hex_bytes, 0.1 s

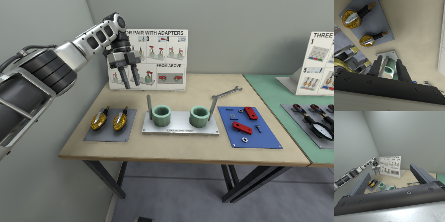R 354 -31 176, -57 7 82, 82 5 57, 110. L -140 290 457, 20 91 -36, 63 16 76, 39. Base. Head 8 44. Camera 422, 0 70 72, 100 0 0

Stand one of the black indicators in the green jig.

80080080080080080000087375982E8C283E90AA5E800800800800800
